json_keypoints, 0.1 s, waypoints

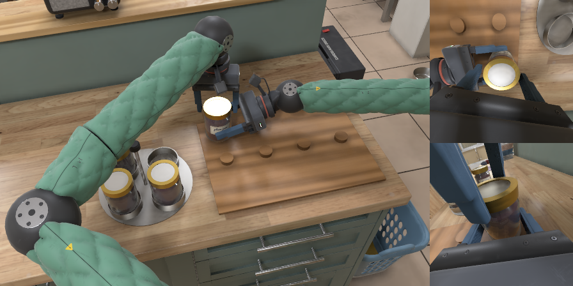R 811 259 46, -2 97 -26, 100 2 0, 72. L 812 256 109, -1 0 -100, 26 97 0, 81. Camera 81 366 811, 65 -9 -75, -18 -98 -5
{"right": {"points": [813.8, 143.1, 77.2, 765.4, 258.0, 46.1, 856.9, 260.0, 45.9]}, "left": {"points": [812.6, 256.1, 229.3, 824.9, 304.6, 109.1, 798.7, 207.4, 109.4]}}

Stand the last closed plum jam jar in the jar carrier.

{"right": {"points": [813.5, 143.2, 76.8, 770.1, 258.3, 45.6, 852.5, 259.9, 45.9]}, "left": {"points": [812.0, 255.9, 230.3, 803.5, 305.8, 110.4, 820.8, 206.5, 110.2]}}
